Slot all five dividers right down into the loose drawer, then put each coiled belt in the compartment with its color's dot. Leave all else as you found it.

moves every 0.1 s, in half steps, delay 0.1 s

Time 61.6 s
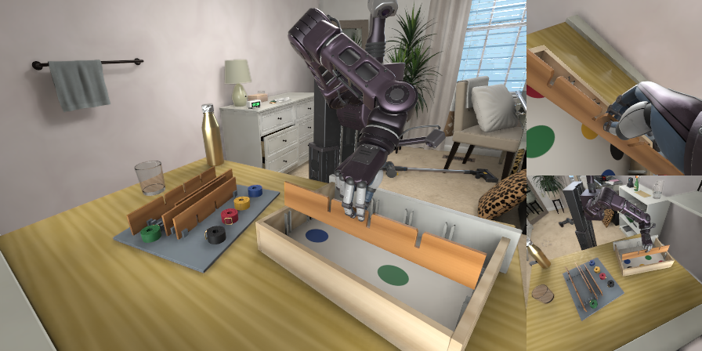C523 R538564351494600499425495434001t513532604i520545605m505546605r491536547l481536543e529488419

R499498504
hold
R499498504
hold
hold
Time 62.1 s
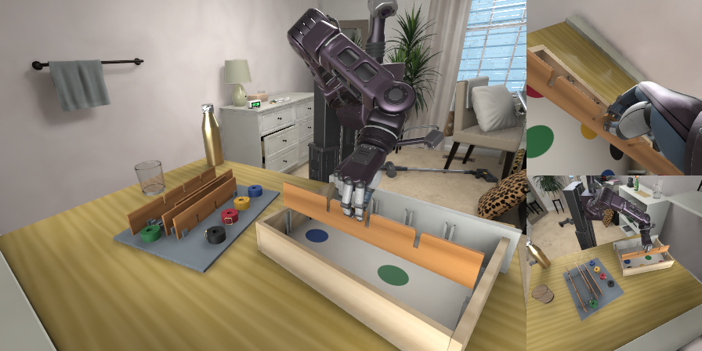C523 R538564351494600499425495434001t513532604i520545605m505546605r491536547l481536543e529488419

hold
R502500502502504500500
R504502503504506503500
R504506501504506503500
R502508500
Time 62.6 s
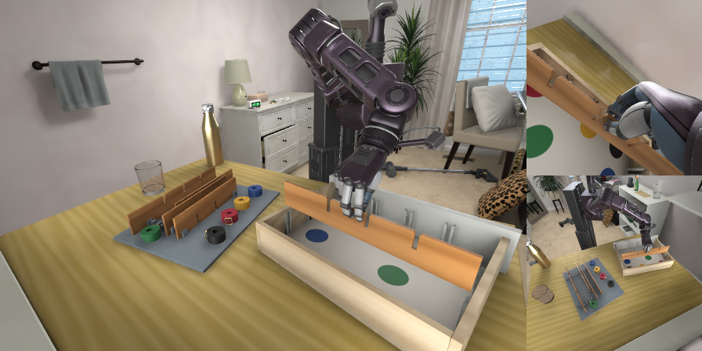C523 R538565351493600501423495436001t513532604i520545605m505546605r491536547l481536543e531489418

R500512500
R502512502
R504510501
R504504501498500500500
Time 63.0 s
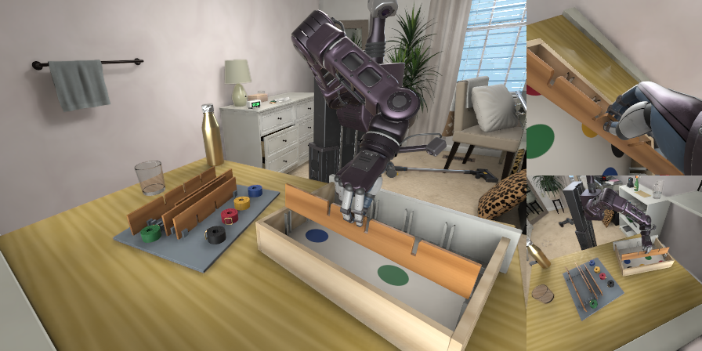C523 R538567351493600501423495437001t513532604i520545605m505546605r491536547l481536543e531490417

R502502500496500497500
R499504504496500497500
R499508504496500497500
R499510504
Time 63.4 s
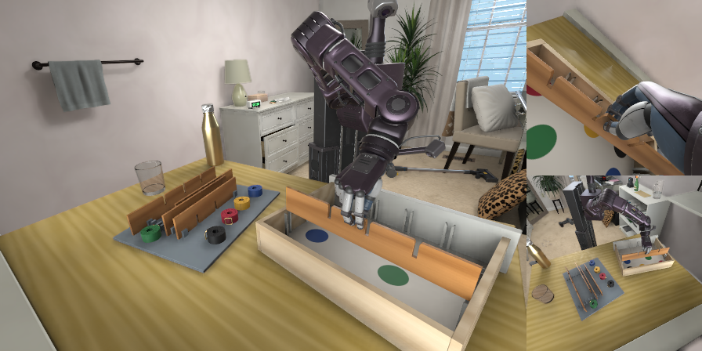C523 R538568351494600499422495437001t512532604i520545605m505546605r491536547l481536543e530490417

hold
hold
Rt503515495m500492496
hold
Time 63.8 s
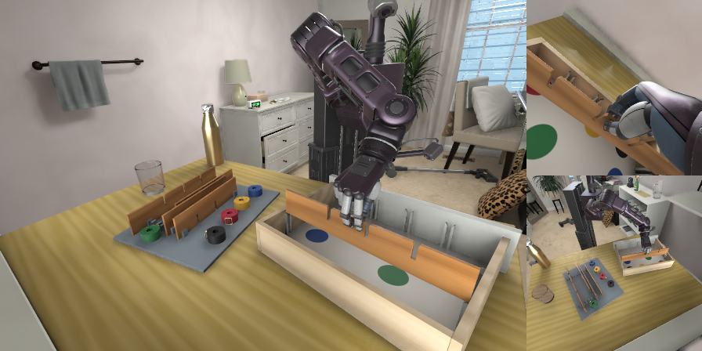C523 R538569351495600499422495437001t513532604i520545605m505546605r491536547l481536543e530491417

hold
R502504502t503518493i497490496
R502508502498500498500
R502516502
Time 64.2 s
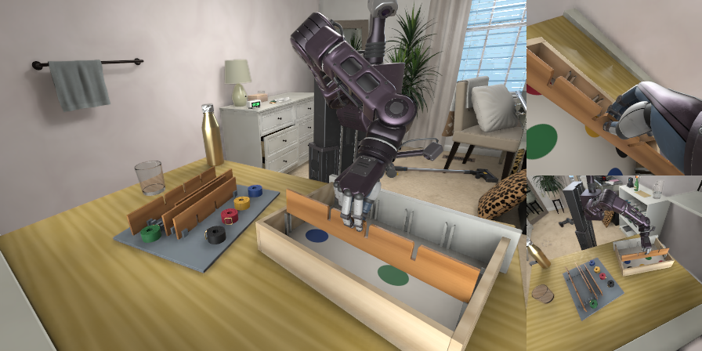C523 R538570351495600498422495437001t513532605i520545605m505546605r491536547l481536543e530491417

R502520502
R502516502
hold
hold
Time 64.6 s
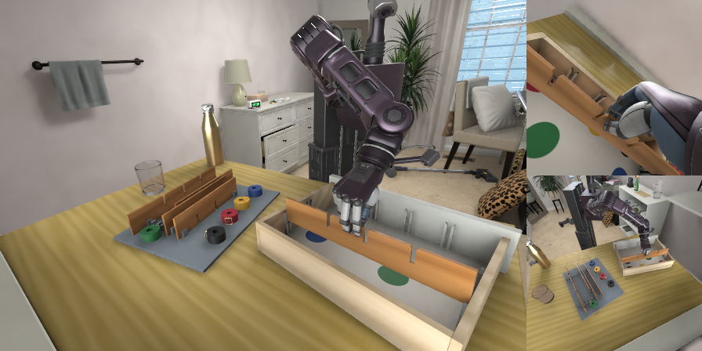C523 R538573351496600498422495437001t513532605i520545605m505546605r491536547l481536543e530492416

hold
R502506500504500503500t505526487i497486493m499487493r500500501
R502512500505500505500t506531483i496483492m499485491
R502518500505500505500t506532482i497482491m499484490
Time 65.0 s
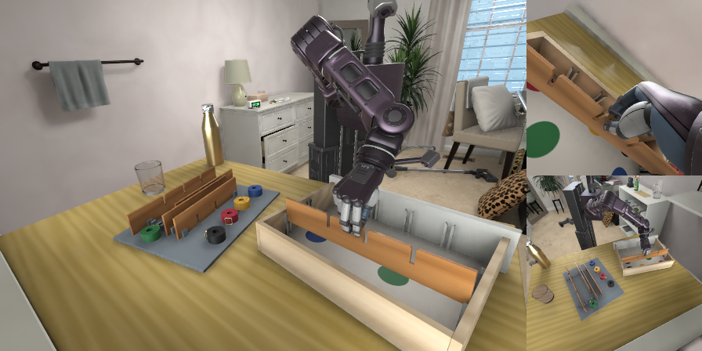C523 R538574351495600500423496437000t513533604i519545605m505546605r491536547l481536543e531493416

R502518500r500501500
R502518500
R502518502
R502518502
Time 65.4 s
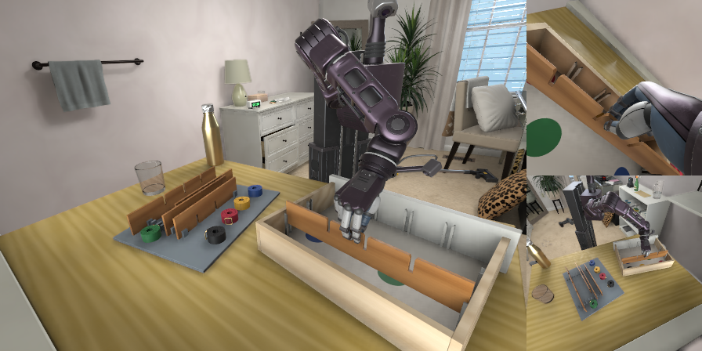C523 R538577351493600501423495437000t512533604i518545605m505546605r491536547l481536543e533495414

R502516502
R499510504
hold
hold
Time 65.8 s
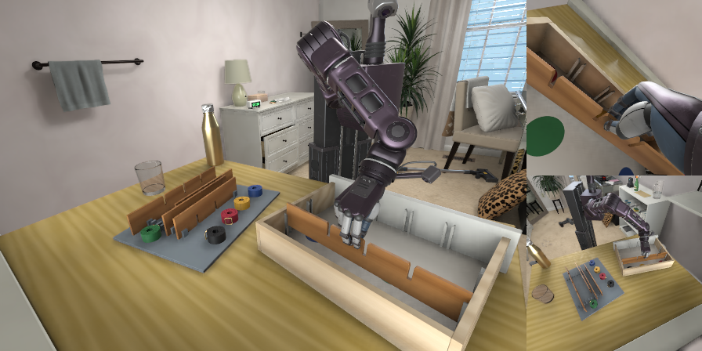C523 R538579351493600501423495437000t512533604i518545605m505546605r491537547l481536543e533496413

hold
R499506504496500497500
R499512504494500497500
R499518504
R499518504
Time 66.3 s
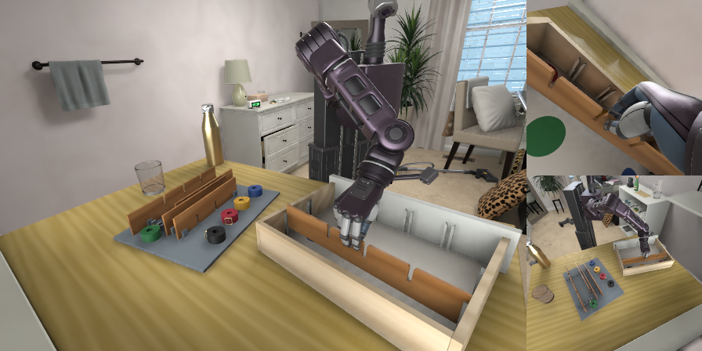C523 R538581351495600498423495437000t512533604i518545605m505546605r491537547l481536543e532496413

R500518502
R500518502
R502518502
R502516502
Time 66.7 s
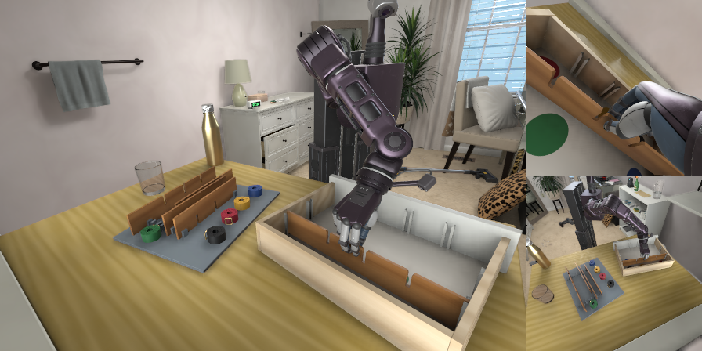C523 R538584351495600498423495437000t512533604i518545605m505546605r491537547l481536543e533498412

R502514502t505531483i498483492
hold
R500512502
hold
hold
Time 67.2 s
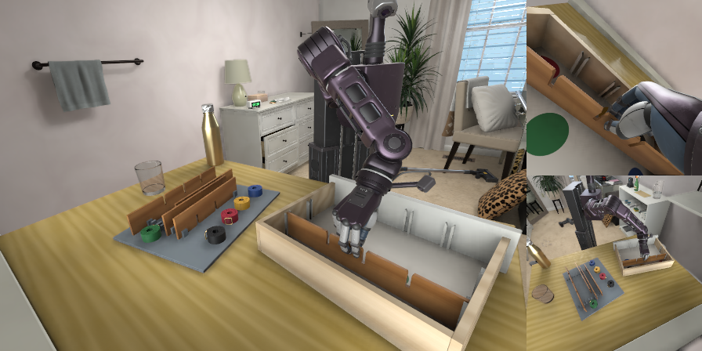C523 R538584351495600498423494437000t512533604i520545605m505546605r491537547l481536543e533498412

R502508502t502517493i498491496m500491496
R502504502t499500500i499500500m500499500
R502500502t500498500i500502500m500502500
R502498502t500496500i500504500m500504500
R502496502t500493500i500508500m500507500r500500501l500500501
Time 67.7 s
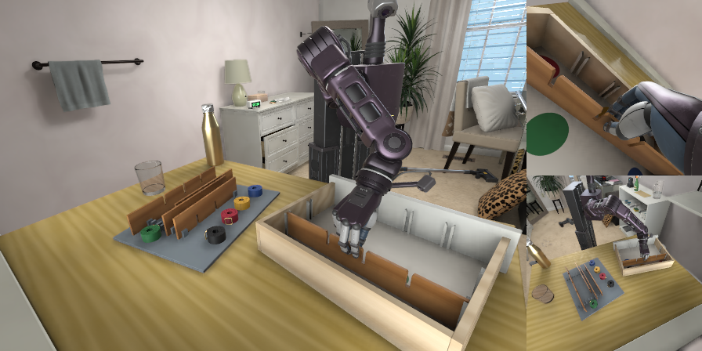C523 R538584351495600498423495437005t512531604i519548606m505548605r491537547l481536543e533498412

Rt500493500m500508500r500498505l501498503
Rt500495500i500504500m500504500r500499503l501498505
Rt500498500m500501500r500498505l500499503
Rr500499504l501498503
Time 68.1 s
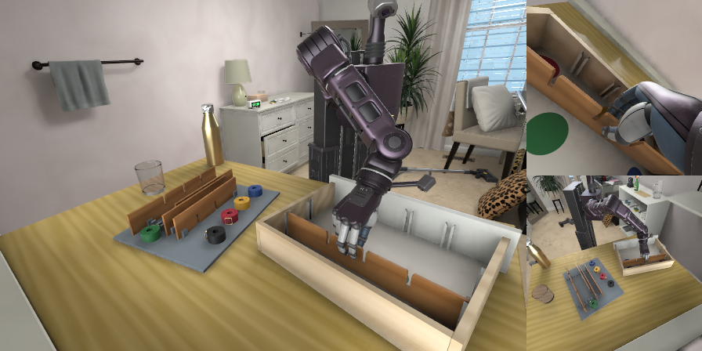C523 R538584351495600498423495437018t512525604i519554606m505555605r491535551l482534547e533498413

Rl501499502
Rl501499502
R502490502r500500502
R502476502r500500501l500500501
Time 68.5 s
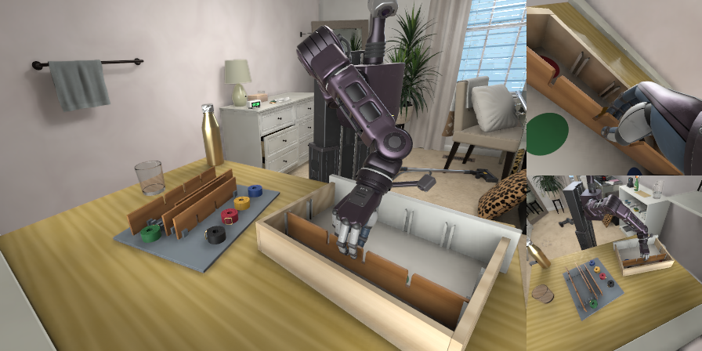C523 R538583351495600498423495437018t512524604i519554606m505554605r491534555l482532549e533497413

R502454502
R502428502l500500501
R502402502
R501384504
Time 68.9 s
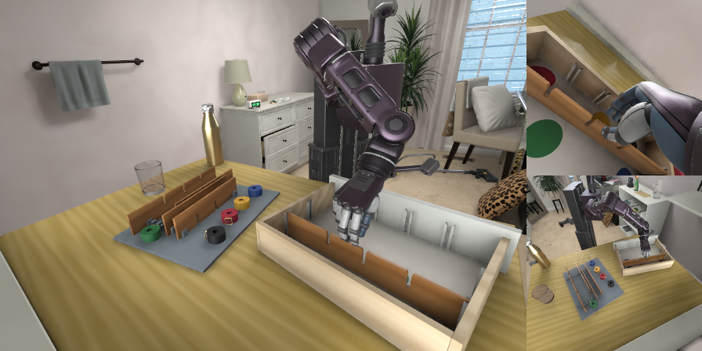C523 R538571351495600498423495437017t512524604i519554606m505554605r491534555l482532550e531491417

R502372502e481452542
R502368502
R500374502
R500384502
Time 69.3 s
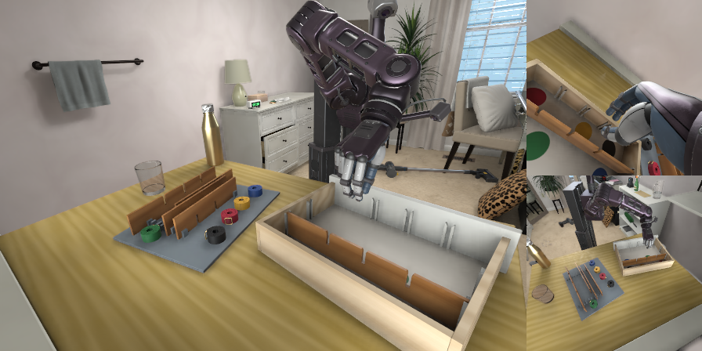C523 R538547351495600498423495437017t512524604i519554606m505554605r491534555l482532550e529482424

R502408502
R504434503
R502460500
R502482500
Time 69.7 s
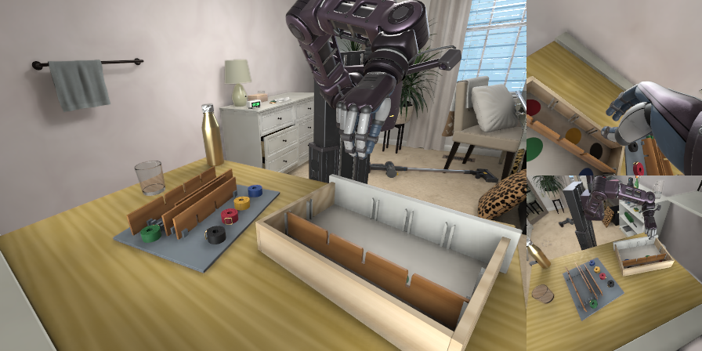C523 R538533351495600498423495437017t512524604i519554606m505554605r491534555l482532550e529478428

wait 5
R504500503
hold
hold
hold
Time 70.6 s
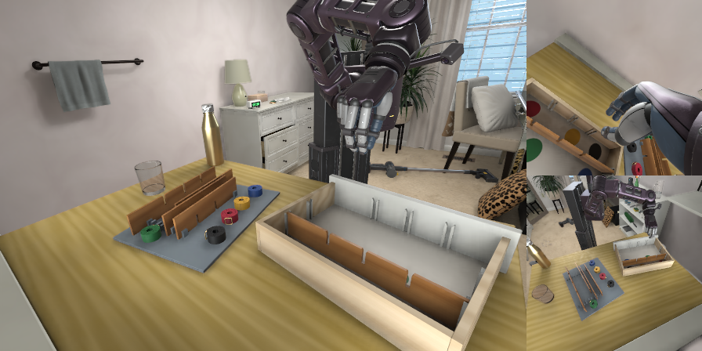C523 R539533351495600498423495437017t512524604i519554606m505554605r491534555l482532550e530477428

hold
R502490502e496494499
R502474502e496478499
R502456502e496462499
R502442502e498452502
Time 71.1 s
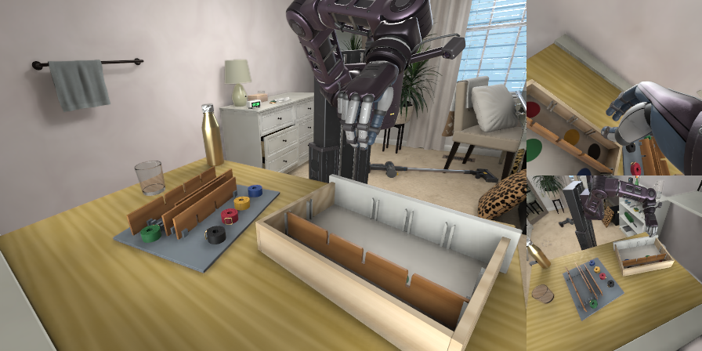C523 R539529351495600498423495437017t512524604i519554606m505554605r491534555l482532550e529474427

R502440502e500450502
R502444502e500452502
R502454502e498456500
R502452502e498454500
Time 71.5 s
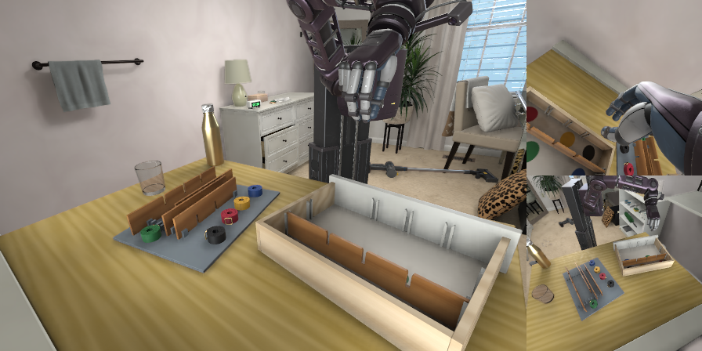C523 R539518351495600498423495437017t512524604i519554606m505554605r491534555l482532550e529464428

R502458502e498454498
R502468502e498462498
hold
hold
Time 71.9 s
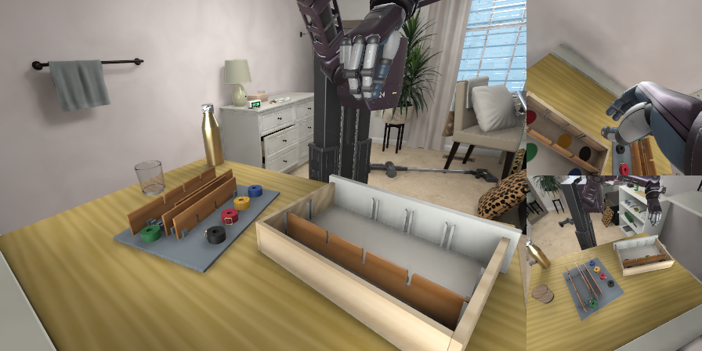C523 R539512351495600498423495437017t512524604i519554606m505554605r491534555l482532550e529457427

hold
hold
hold
hold
B495497500
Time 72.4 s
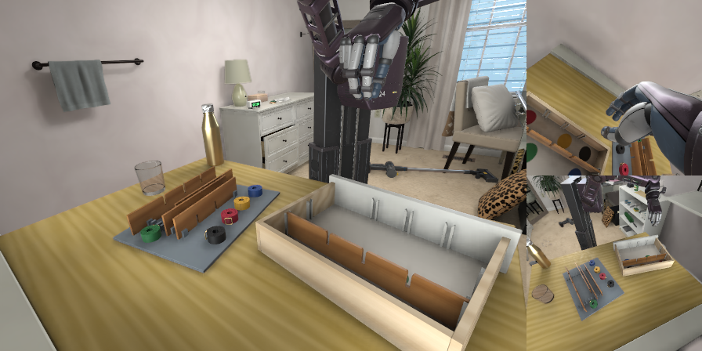C523 R539513351495600498423495437017t512524604i519554606m505554605r491534555l482532550e529457427

B486492500
B474485500
B463478500
B454473500
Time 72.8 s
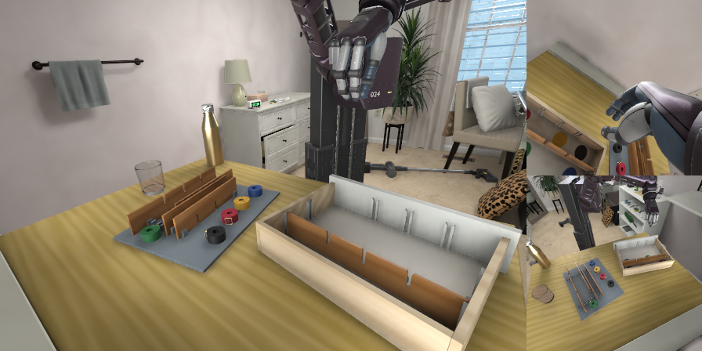C523 R531513357494600499423495437017t512524604i519554606m505554605r491534555l482532550e521457434

B447469500
B443467500
B441465500
B441465500
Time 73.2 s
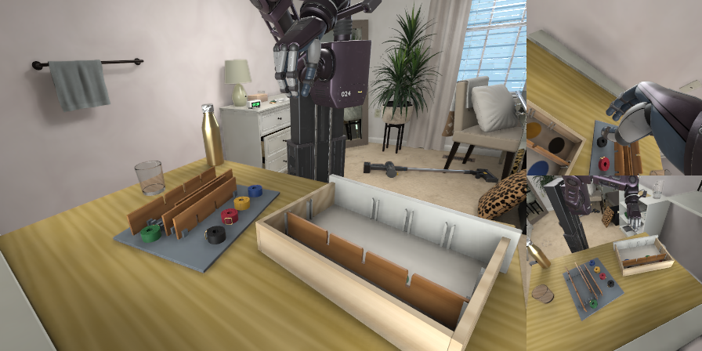C523 R510513373495600498423495437017t512524604i519554606m505554605r491534555l482532550e500457450

B444467500
B450471500
B457475499
B466480499
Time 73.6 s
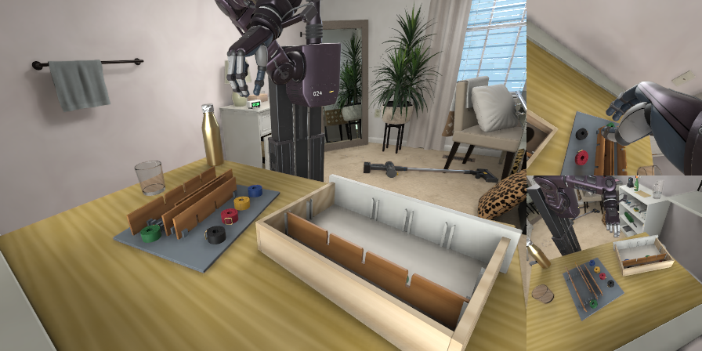C523 R489512389495600498423495437017t512524604i519554606m505554605r491534555l482532550e481457465

B475486500
B488493500
hold
hold
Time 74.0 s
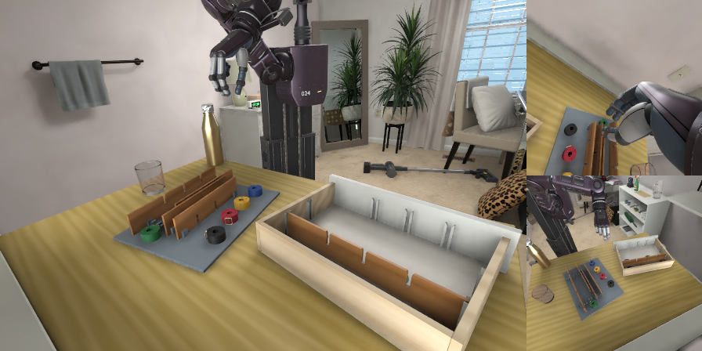C523 R483512394495600498423495437017t512524604i519554606m505554605r491534555l482532550e475457469

R505502497
hold
hold
hold
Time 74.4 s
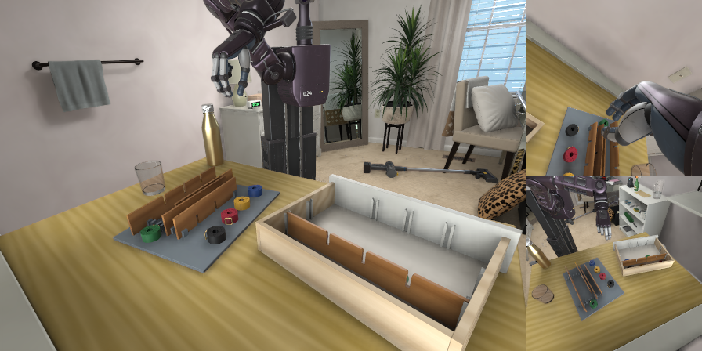C523 R484513393495600498423495437017t512524604i519554606m505554605r491534555l482532550e475457469

hold
hold
hold
R497498504498504498500
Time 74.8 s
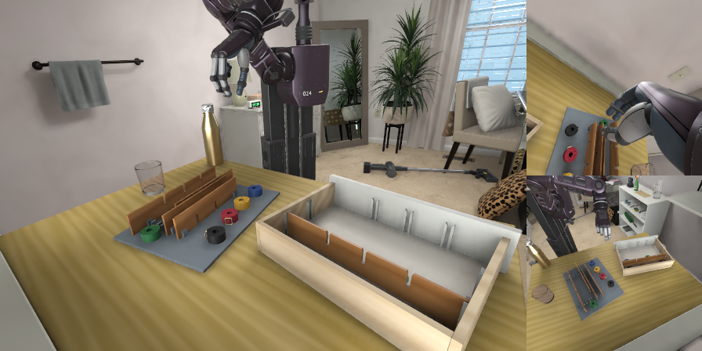C523 R484513393495600498423495437017t512524604i519554606m505554605r491534555l482532550e475457469

R489500506497512493500
R478502509494526485500
R468502511489540478500e484500510
R455502515486556470500e481498515
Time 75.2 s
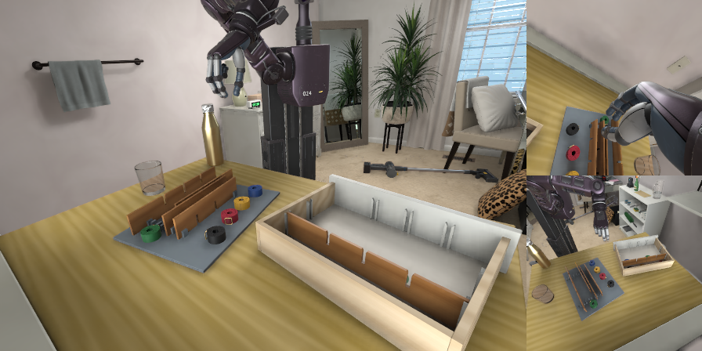C523 R480513394503600495414500449017t512524604i519554606m505554605r491534555l482532550e473458470

R446504520483570465500e477498519
R436506524480582458500e471502520
R427508527477596454500e466504523
R420510532477608450500e463508527
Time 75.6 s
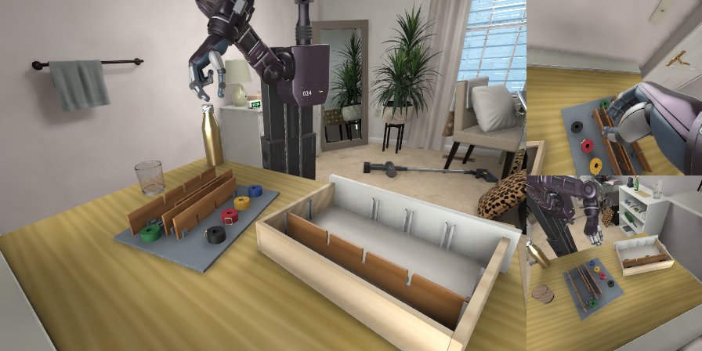C523 R469514397521595476402521496017t512524604i519554606m505554605r491534555l482532550e467458474

R417514538478620448500e460510526
R414518543480630448500e459512528
R415520550484638449500e457514530
R421524555488642448500e457518530
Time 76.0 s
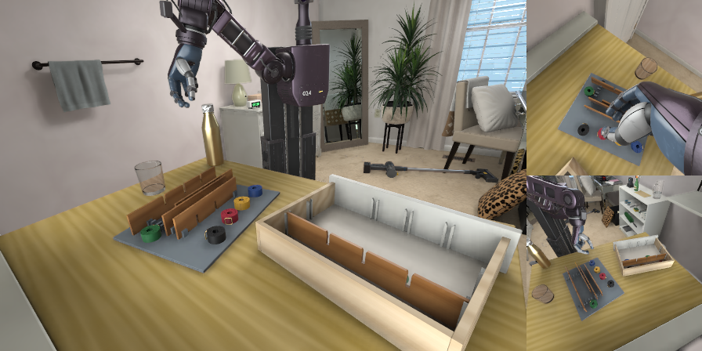C523 R453517403519581445442554561017t512524604i519554606m505554605r491534555l482532550e460460480

R426528557494644446500e457524530
R432532560498646445500e459526528
R442532560506646446500
R453532557512642447500
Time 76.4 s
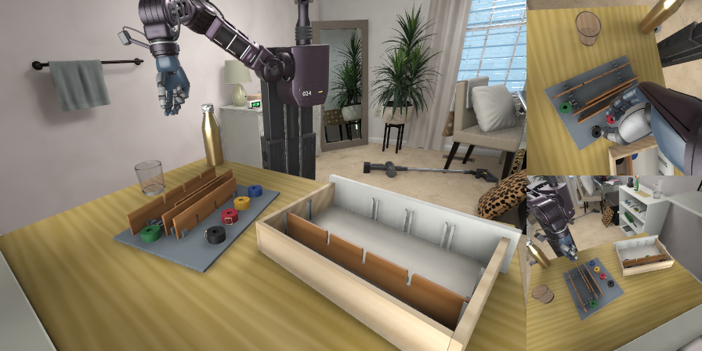C523 R438523414489578439533561572017t512524604i519554606m505554605r491534555l482532550e452464486

R465530553518634448500
R474528549522624449500
R481526542524614449500
R489522535526604451500
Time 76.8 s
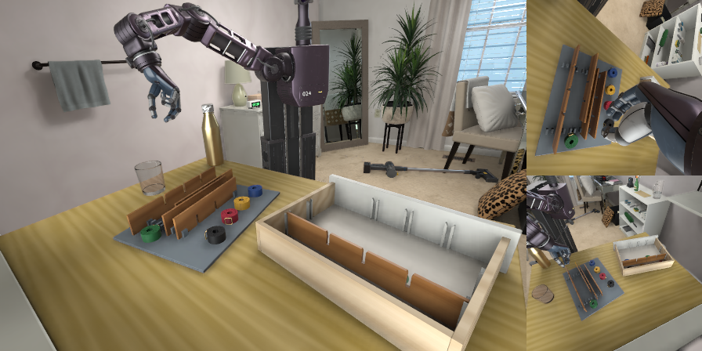C523 R432529424478591466593531522017t512524604i519554606m505554605r491534555l482532550e446469491

R494518527525592453500e476530514
R497512522524578459500e478528513
R500510516522566463500e480528511
R500506512519552471500
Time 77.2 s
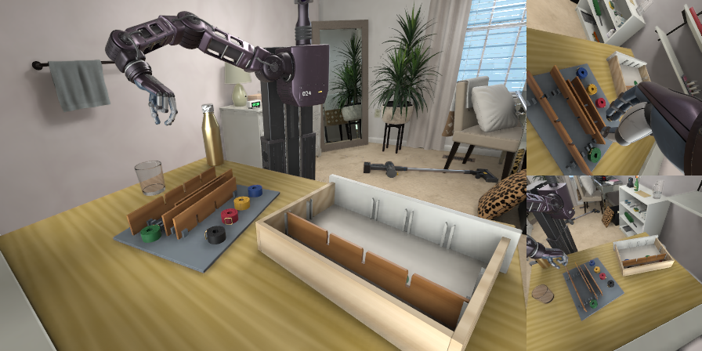C523 R431532429493599490596504472017t512524604i519554606m505554605r491534555l482532550e442473493

R501504508514538476500
R501502504510524485500
R502502502505512493500
hold
